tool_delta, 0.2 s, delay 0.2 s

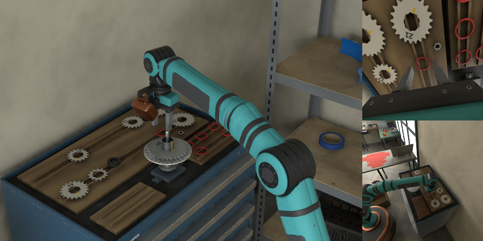R -70 1023 1648, 0 100 0, 78 0 -63, 48. Camera 1073, 0 52 85, 100 1 0

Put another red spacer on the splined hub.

R500501511
